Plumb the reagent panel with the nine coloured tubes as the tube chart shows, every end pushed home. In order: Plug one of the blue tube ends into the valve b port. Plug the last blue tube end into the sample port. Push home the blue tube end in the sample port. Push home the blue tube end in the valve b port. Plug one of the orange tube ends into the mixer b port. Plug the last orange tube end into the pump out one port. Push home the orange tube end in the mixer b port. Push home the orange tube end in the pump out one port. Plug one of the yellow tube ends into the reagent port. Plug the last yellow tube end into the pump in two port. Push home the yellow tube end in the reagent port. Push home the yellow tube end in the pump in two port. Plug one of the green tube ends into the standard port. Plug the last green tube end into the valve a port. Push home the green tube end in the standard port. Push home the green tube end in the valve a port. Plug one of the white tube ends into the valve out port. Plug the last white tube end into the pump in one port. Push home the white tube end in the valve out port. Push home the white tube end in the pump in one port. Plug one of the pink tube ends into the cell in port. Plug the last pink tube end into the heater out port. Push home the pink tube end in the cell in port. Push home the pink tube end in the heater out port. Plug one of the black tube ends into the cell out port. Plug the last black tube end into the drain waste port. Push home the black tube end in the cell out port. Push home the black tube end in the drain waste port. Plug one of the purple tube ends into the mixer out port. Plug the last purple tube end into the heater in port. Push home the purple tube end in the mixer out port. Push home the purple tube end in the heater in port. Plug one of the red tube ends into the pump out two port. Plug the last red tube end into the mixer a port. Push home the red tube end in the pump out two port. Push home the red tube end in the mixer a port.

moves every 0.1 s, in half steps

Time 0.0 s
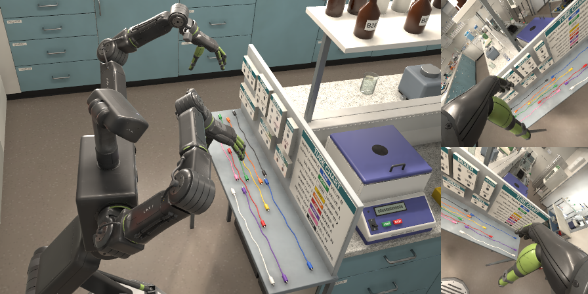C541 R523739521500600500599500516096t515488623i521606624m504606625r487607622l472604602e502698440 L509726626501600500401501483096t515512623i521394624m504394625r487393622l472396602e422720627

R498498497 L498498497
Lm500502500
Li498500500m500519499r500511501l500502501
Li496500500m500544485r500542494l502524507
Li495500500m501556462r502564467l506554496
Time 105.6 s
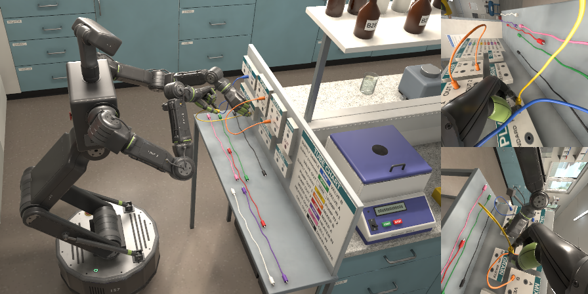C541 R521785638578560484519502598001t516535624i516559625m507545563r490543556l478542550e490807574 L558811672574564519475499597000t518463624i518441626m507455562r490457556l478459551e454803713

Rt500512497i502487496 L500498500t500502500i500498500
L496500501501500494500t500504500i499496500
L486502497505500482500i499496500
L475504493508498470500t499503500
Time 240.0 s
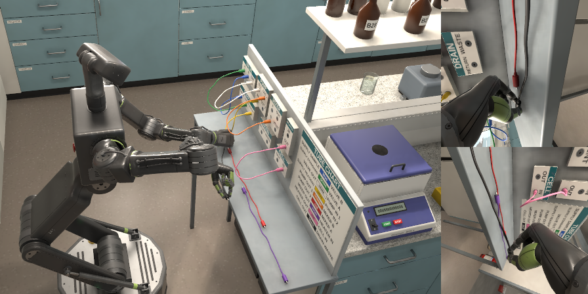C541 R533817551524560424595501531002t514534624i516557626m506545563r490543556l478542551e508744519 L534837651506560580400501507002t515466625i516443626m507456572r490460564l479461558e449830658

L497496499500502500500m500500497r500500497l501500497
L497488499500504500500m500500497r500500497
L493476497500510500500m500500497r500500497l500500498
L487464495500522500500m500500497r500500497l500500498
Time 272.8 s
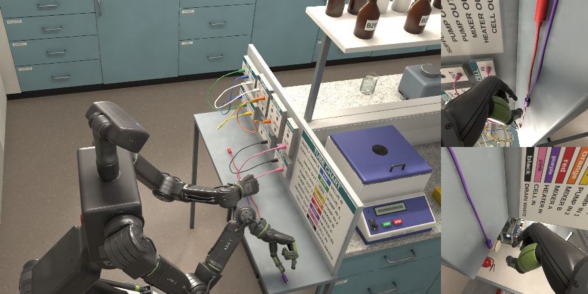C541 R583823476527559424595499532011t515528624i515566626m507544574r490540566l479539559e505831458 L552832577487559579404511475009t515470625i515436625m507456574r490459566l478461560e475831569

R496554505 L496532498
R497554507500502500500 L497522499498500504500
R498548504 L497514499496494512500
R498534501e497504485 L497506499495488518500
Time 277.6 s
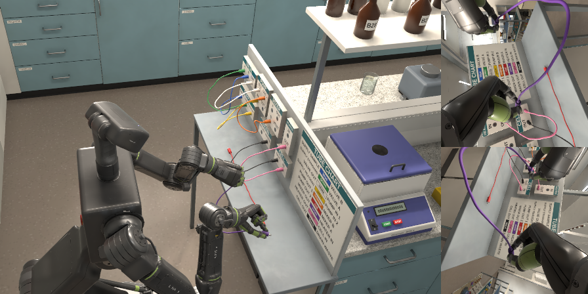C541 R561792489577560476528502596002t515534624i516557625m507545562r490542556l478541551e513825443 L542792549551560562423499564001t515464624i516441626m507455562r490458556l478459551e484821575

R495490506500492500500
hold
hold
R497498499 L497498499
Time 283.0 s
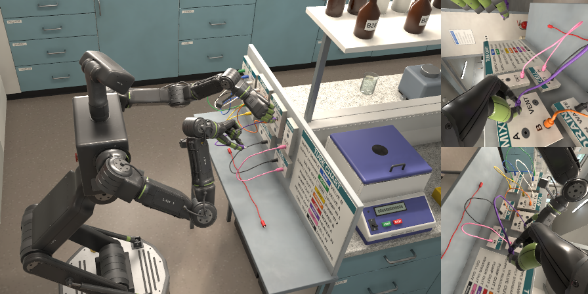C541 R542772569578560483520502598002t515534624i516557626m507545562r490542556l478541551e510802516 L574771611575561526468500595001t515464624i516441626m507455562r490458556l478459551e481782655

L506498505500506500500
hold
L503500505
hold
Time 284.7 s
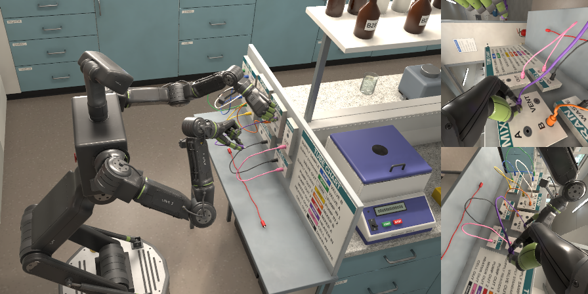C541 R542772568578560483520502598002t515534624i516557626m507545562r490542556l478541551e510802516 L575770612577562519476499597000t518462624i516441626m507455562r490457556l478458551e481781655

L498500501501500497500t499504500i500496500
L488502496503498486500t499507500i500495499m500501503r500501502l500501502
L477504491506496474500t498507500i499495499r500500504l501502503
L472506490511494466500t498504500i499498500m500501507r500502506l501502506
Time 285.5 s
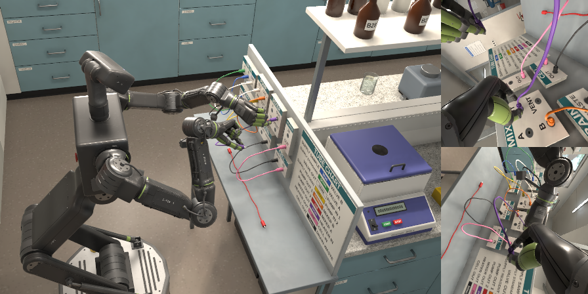C541 R542772569578560483520502598002t515534624i516557626m507545562r490542556l478541551e510802516 L569772610592528528471499596009t515470624i515436625m507458570r490458562l478460556e473797661

L493498497r500500502
Lm500499502r500500502l500500502
hold
L498498501t500496500i501506500m500498502r500501502l501501502
L504500502500498500500
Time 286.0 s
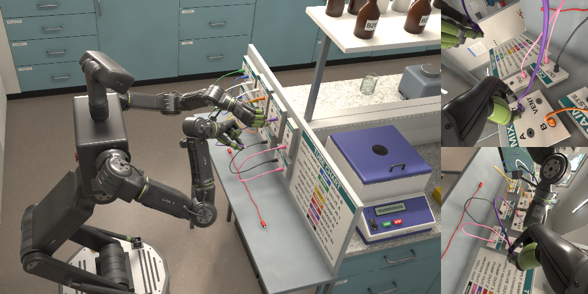C541 R542772569578560483520502598002t515534624i516557626m507545562r490542556l478541551e510802516 L569772610592525528471499596008t515470624i515437626m506457573r490459565l478460559e472798661

L507502503t500496500i501506500
L504502502t499496500
Lt499500500
Lt500496499i501506498m500500499r500500499l500500499
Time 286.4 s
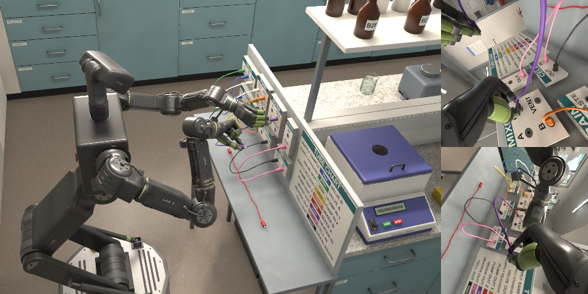C541 R542772569578560483520502598002t515534624i516557626m507545562r490542556l478541551e510802516 L570772611592525529470499595001t515465624i516443626m506456574r490459566l479461560e472798661

L498496501t500498500i500501500m500500501r500501500l500499500
L504494502t500496499i500504499m500500499r500501500
L508490504t501493498i501507498m500500498r500500498l500499498
L511492505t501491497i502510496m500500497r500500497
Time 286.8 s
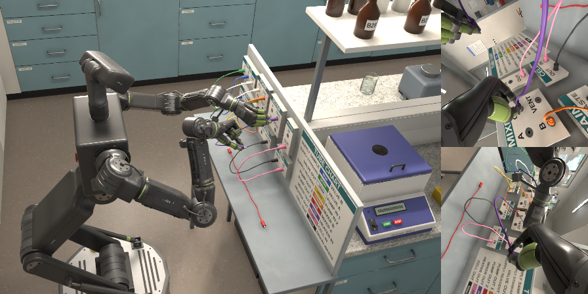C541 R542772569578560483520502598002t515534624i516557626m507545562r490542556l478541551e510802516 L571772611592525529470499595000t515463624i516445625m506456573r490460565l479460559e473798661

L514498510t500494499i501506498m500500497
Li501506498m500500497r500500497l501500498
Lm500500497r500500497l501500498
Lm500500497l500500498
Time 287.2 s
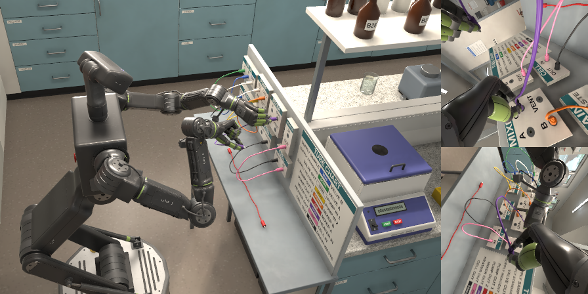C541 R542771568578560483520502598002t515534624i516557626m507545562r490542556l478541551e510802516 L571771611592525529471499596000t516463624i517446625m506456569r490460562l479460556e473797661

Lt500494498m500500497r500499498l500500498
L514504510t500496499i500504499l500499498
L521506512t500497499i500503499
L527508518t500498499m500500501l501500500
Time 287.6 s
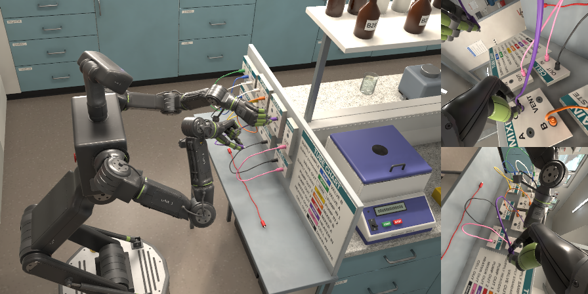C541 R541771568578560483520502598002t515534624i516557626m507545562r490542556l478541551e510802516 L571771611593525528471500596000t516463624i517446625m506456567r490459560l479459554e473797661

L528508520500498500500i500502500r500499501l500501501
L531508520t499496499i500504499m500500502
Lt500493498i501506498m500500501
Lm500500499r500500499
L522508519l501499499
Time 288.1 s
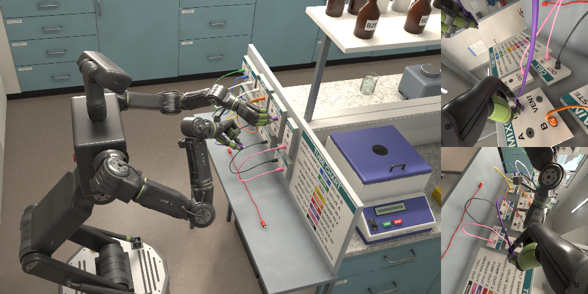C541 R541771568578560483520502598002t515534624i516557626m507545562r490542556l478541551e510802516 L572771611593525528471500596000t516464624i517446625m506456568r490459560l478460555e473797661

hold
hold
R502500506499484503500e502492472 L516506513
R497500509499466503500e501484441 L511502509500498500500t499497499i500502499m500500502r500500502l500500501
R494498509499454506500e498488441 L506500505500500500500t499504500i499495500m500499503r500501504
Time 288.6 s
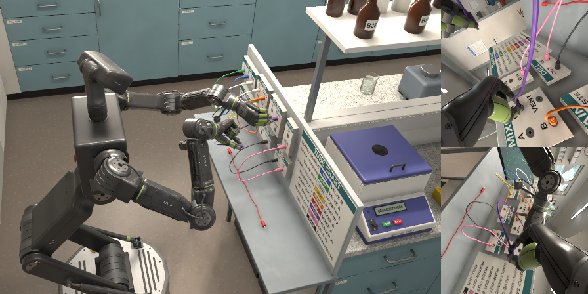C541 R541771570579561492508502600002t515534624i516557626m507545562r490542556l478541551e510800510 L572771611593525528471500596000t516464624i517446625m506456567r490459560l479459554e474797660

R495498511500448507500e494500463 L501498502t499508501i498489501m500499504r500501505l501503504
R513498515500454507500 L496496501t499508501i498488501m500499504r500501505l501502503
R534496521501464504500 L487494499t499508501i498490501m500500502r499500502l500502503
R561494526501478502500 L467484494t500503500i500497500m500500502r499500502
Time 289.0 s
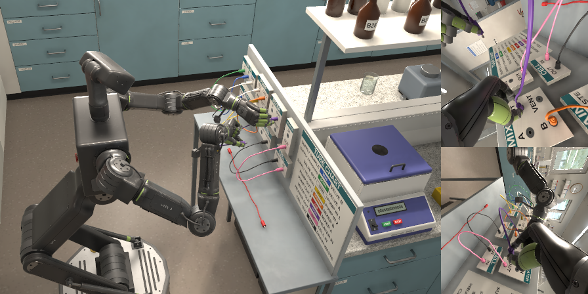C541 R545772574574565518475502597002t515534624i516557626m507545562r490542556l478541551e510800506 L572771611593525528471500596011t515471624i515435625m506455572r490460565l479462558e473797661

R584494530 L448476492m500501501l500500501
R596496534 L432470489499498503500t500499500i500501500r500500501l500499501
R599498534 L420468489497494507500m500501501
R594498530 L408470483496486512500m500501501
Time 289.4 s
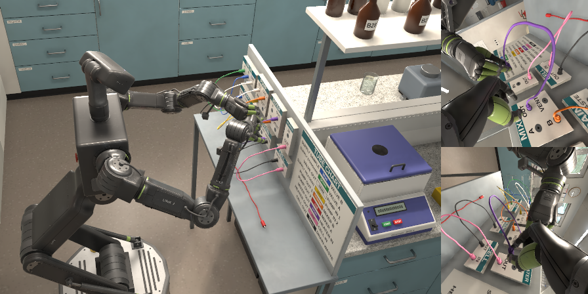C541 R565771580573565521471502596002t515534624i516557626m507545562r490542556l478541551e513795511 L559765609592527530469500595012t515472624i515434626m506456573r490460566l479461559e472797663

R580498525 L403478479492480517500
R560496520 L399484477492476520500
R538496513 L402494485491474523500e523466477
R517496508 L418516501491468518500e513470494
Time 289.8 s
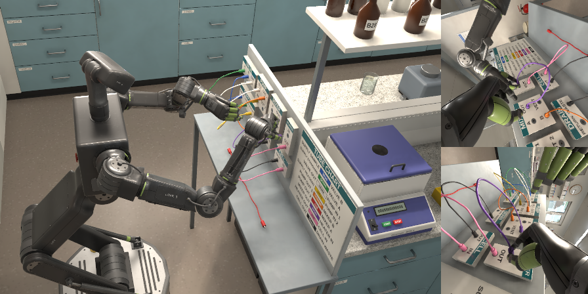C541 R578771584573565521471501596002t515534624i516557626m507545562r490542556l478541551e515789517 L538763605581541541454501589011t515472624i515435626m506457574r490460566l478461559e476791659

R504498502 L435540518491464516500
L450564537491460511500
L460578547491458508500
L463582552493458507500
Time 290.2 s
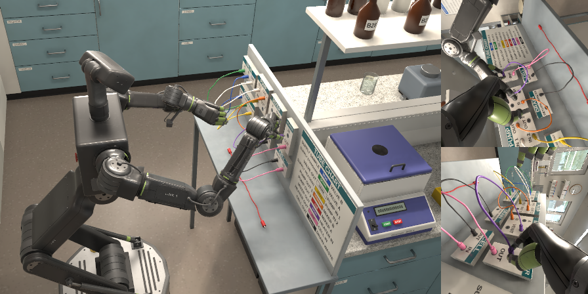C541 R579771585574565521472502596002t515534624i516557626m507545562r490542556l478541551e515789517 L526776612563551559431502572011t515472624i515435626m506457574r490460566l478461559e474795661

L465582551493458507500
Ri502487496 L465580548495460506500e475510534
L466574545495462506500e484434572
L470566548495464506500e489392576
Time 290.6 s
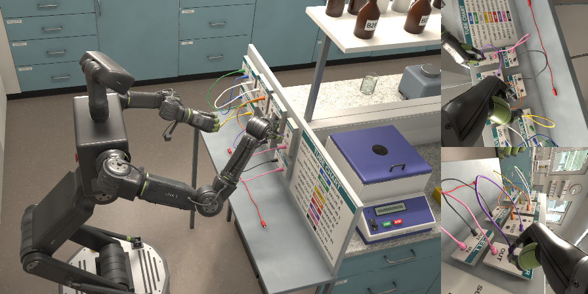C541 R579771585574565521472502596002t515534624i516558626m507545562r490542556l478541551e515789517 L518794623541556572413501549011t515472624i515435626m506457574r490460566l479461559e469795669

L475556544493468505500e490406553
L482538527495478503500e495446525
Le500478507
hold
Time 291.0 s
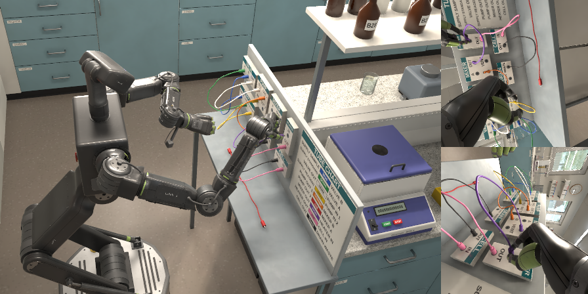C541 R579771585574565521472502596002t515534624i516558626m507545562r490542556l478541551e515789517 L514803629528559576406501535011t515472624i515435626m506457574r490460566l479461559e468781676

L499498498
hold
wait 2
L498498497
hold
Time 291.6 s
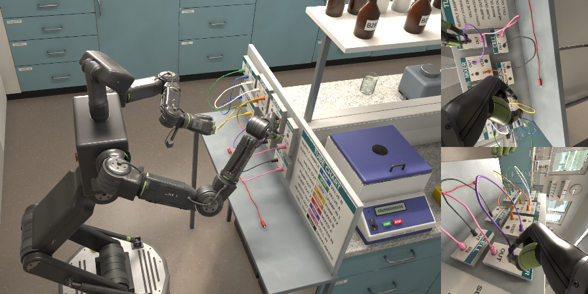C541 R579771585574565521472502596002t515534624i516558626m507545562r490542556l478541551e515789517 L514803629528559575406500535011t515472624i515435626m506457574r490460566l479461559e468781676

hold
hold
R504498499502498496500
R511500498503498491500
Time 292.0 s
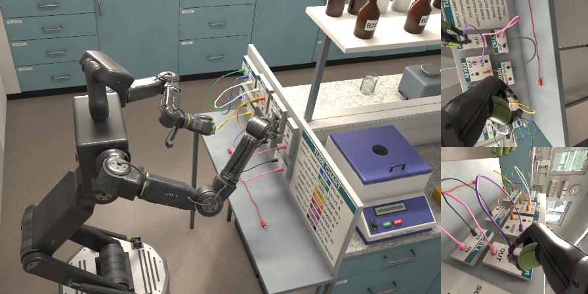C541 R580771585574564521471502596002t515534624i516558626m507545562r490542556l478541551e515789517 L514803629528559575406500535011t515472624i515435626m506457574r490460566l479461559e468781676

R511500498504498492500
R507498500
R507498503
R504498502
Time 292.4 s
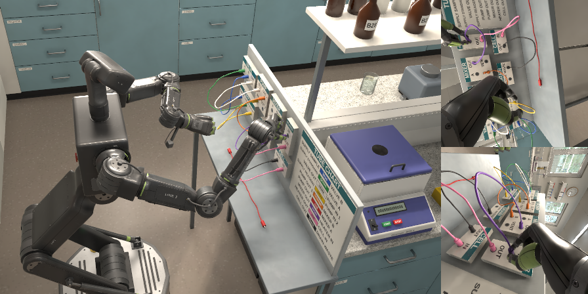C541 R582772585576561523470501595002t515535624i516558626m507545562r490542556l478541551e515790517 L514803629528559575406500535011t515472624i515435626m506457574r490460566l479461559e468781676

R503498501
hold
hold
hold
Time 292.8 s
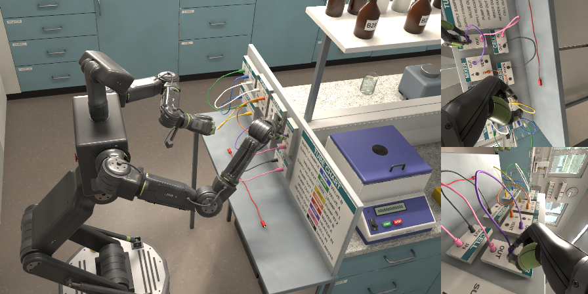C541 R582772585576561523470501595002t516535624i516558626m507545562r490542556l478541551e515790517 L514803629528559575406500535011t515472624i515435626m506457574r490460566l479461559e468781676

hold
R504498499
R510498500t502522491i504477490m500500501r500500501
R512500499500498500500t503533484i507467482
R513502501t503535482i507465480
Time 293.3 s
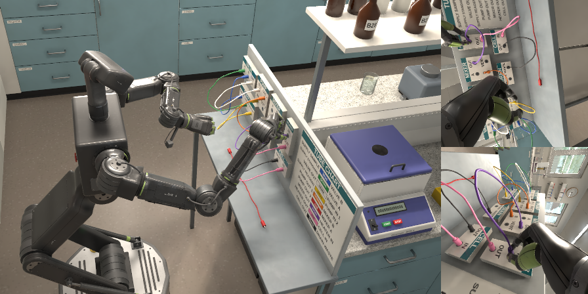C541 R583771585576561524470501595001t516535624i517558626m507545563r490542556l478541551e515789518 L513802629528559575406500535011t515472624i515435626m506457574r490460566l479461559e468781676

R513502501499498498500r500501499
R514502500499498498500
hold
Rt503533483
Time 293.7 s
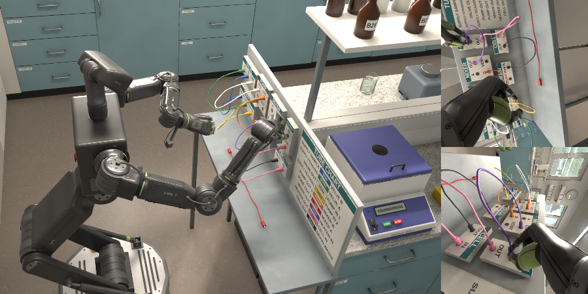C541 R584771585575561525467501595000t516537623i516558626m507545563r490543556l478541551e515789518 L513802629529559575406500535011t515472624i515435626m506457574r490460566l479461559e468781676

hold
hold
R507500500t501518493i503481492
R500498500500500500500t499500500i500499500
R499498498t500498500i500502500
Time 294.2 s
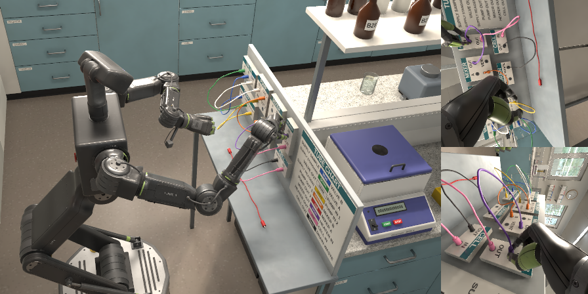C541 R583771585575561525467501594001t516536624i516559626m507545563r490543556l478541551e515789518 L514803629528559575406500535011t515472624i515435626m506457574r490460566l479461559e468781676

R496498498501500494500t500496500i500504500
R488502496506502484500t500494500i500506499m500500502r500499502l500499502
R477504494509504474500t499494500i499505499m500497504r500500504l501497503
R472504490512506468500t499497500i499503499m500499504r500499505l500498505e474566476
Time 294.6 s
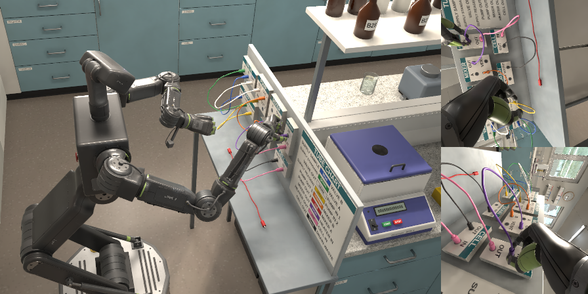C541 R582772585581552526469501595009t516530624i516564625m507545565r490542558l478540553e513795515 L514803629528559575406500535011t515472624i515435626m506457574r490460566l479461559e468781676

R472504490512506465500i499500500m500497505r500499503l500499503
R474506491511504466500i500499500m499500507r500497504l500500502
R478504493508502470500r500498503l501500502
R486502497506502481500t500501501r500499504
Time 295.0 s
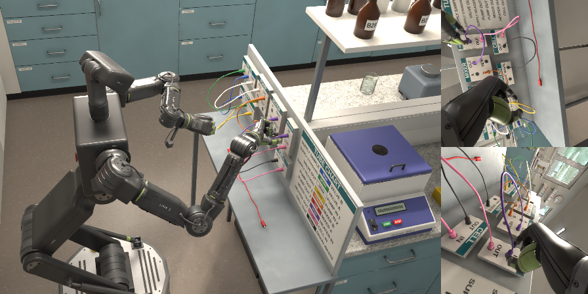C541 R577772583592528527472501596010t515529624i515565625m506542572r490540563l478539556e506808509 L514803629528559575406500535011t515472624i515435626m506457574r490460566l479461559e468781676

Rr500500502 L498498501
Rm500501501r500500502l500500502
hold
Rt500506500i500496500l500500502
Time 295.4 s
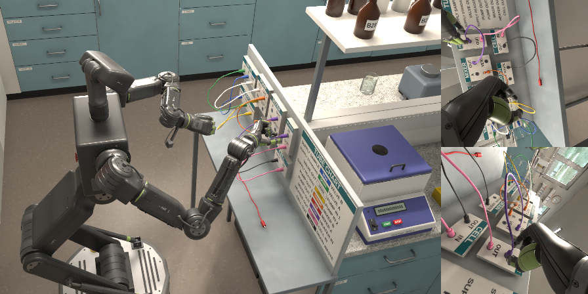C541 R577772583593525526473501596009t515530625i515565625m506543574r490540565l479539558e505809509 L514803629528559575406500535011t515472624i515435626m506457574r490460566l479461559e468781676

R501498502
R505498504t500506500i501495500
Ri501495500
R499498503t500503499i500497499
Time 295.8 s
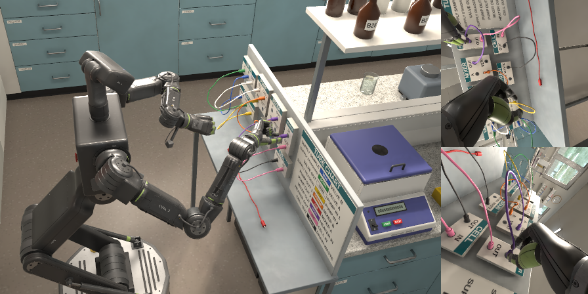C541 R578772583593525526473501596001t515536625i516560625m506544574r490540566l479539559e506809509 L514803629528559575406500535011t515472624i515435626m506457574r490460566l479461559e468781676

Rt500508498i500493498m500500498r500500498l500501498
Rt500503499i500498499m500499500r499500500l500501500
R503498501t500506498i501495499m500500499r500500499l500500499
R508498504t500509497i501492498m500500497r500500497l500500498
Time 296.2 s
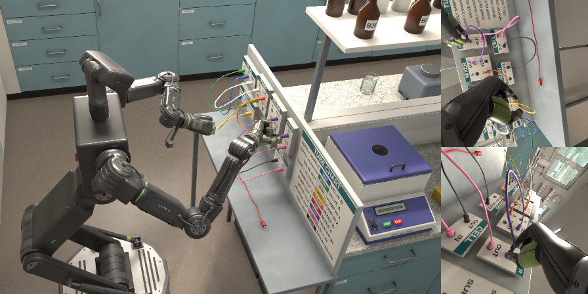C541 R578772584593525526472501596000t516539624i516557625m506543574r490540565l479540559e506809510 L514803629528559575406500535011t515472624i515435626m506457574r490460566l479461559e468781676

R512498504t501510497i502491497m500500497l501500497
R515500504m500500497
R516502501m500500497r500500497l501501498
Ri501491497m500500497l500501498
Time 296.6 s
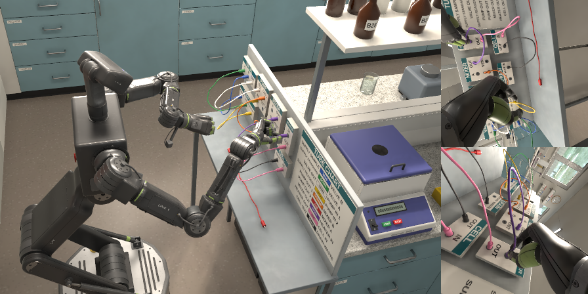C541 R578772584593525527472501596000t516540624i517556625m506544570r490540562l479540556e506808510 L513802629529559575406500535011t515472624i515435626m506457574r490460566l479461559e468781676

Rm500500497r500500497l500500498
Rm500500497r500501497l500500498
hold
Rm500500497r500501498l500501498
hold
R516504499m500501497r499501499
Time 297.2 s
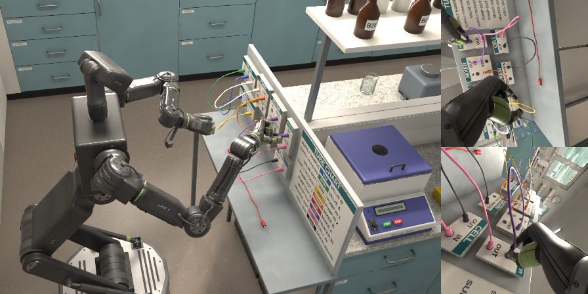C541 R579772584593525527472501596000t516541623i517557625m506544565r490541557l478541552e506808510 L513802629528559575406500535011t515472624i515435626m506457574r490460566l479461559e468781676

R522506500
R527506501
R530506501r500501499l500501499
R531504503
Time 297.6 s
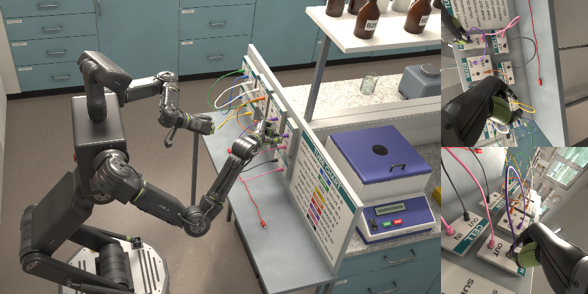C541 R580773584593525527472501596000t517540624i517557625m506545563r490542557l478541552e506808510 L513802629529559575406501535011t515472624i515435626m506457574r490460566l479461559e468781676

hold
hold
hold
R516504501r500501500
R508500502t499504498i500495498m500500502r500500502l500499501
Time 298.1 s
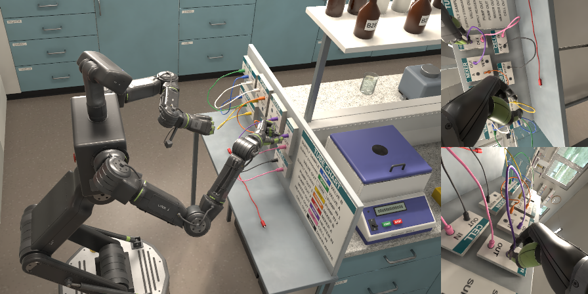C541 R580773584593525527472501596000t517540624i517557625m506545563r490542556l478542551e506808510 L513802629529559575406501535011t515472624i515435626m506457574r490460566l479461559e468781676

R504498499500500500500t499495500i499503500m500499504r500498506l501499503
R500498500t498489501i498508501m500499509r500498505l501498507
R491494497t499488501i499509501m500499506r500498508l501498504
R480490492t499489501i499509501l500499502
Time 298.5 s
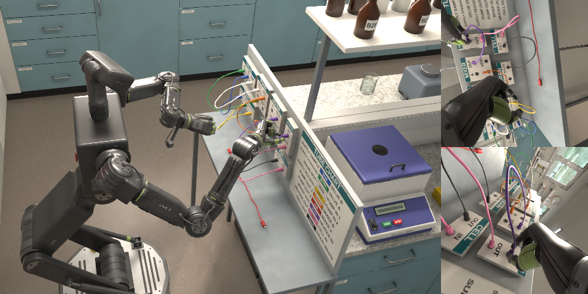C541 R580773584593525527472501596007t515531624i515563625m506544570r490540562l479540556e506808510 L514803629528559575406500535011t515472624i515435626m506457574r490460566l479461559e468781676

R460480484t500496500i500504500m500500502r500500504l500500502
R444472475498502501500i500501500m500500502l500500502e495504486
R430466468499504506500t500501500i500499500m500500502
R419466466498510511500t500501500m500500502l500500501
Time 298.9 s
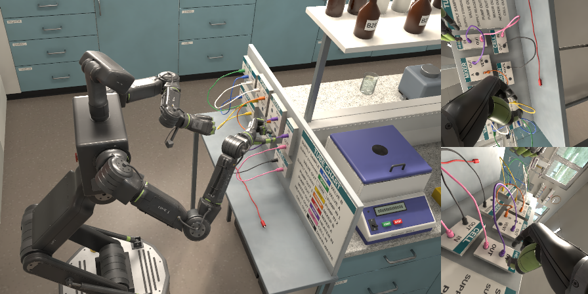C541 R569767579593527526473501596013t515527624i515566625m507543572r490540566l478540558e505808506 L514803629528559575406500535011t515472624i515435626m506457574r490460566l479461559e468781676

R409472466497516517500m500500502l500500501
R401478466496522522500
R408490461496526522500e514476503
R422504454496530522500e509484503
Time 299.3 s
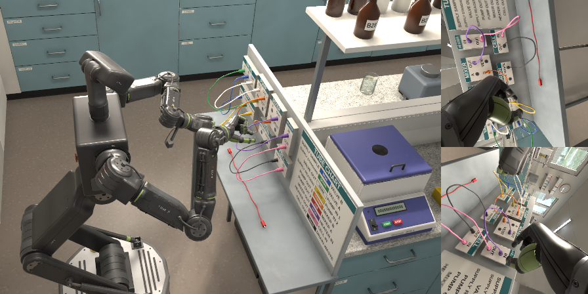C541 R549764571591540511488500599012t515528624i515566625m507543574r490540566l478540559e507804504 L514803629528559575406500535011t515472624i515435626m506457574r490460566l479461559e468781676

R450530445499532520500
R478554433500536514500
R495572426501538512500
R502574421502540511500
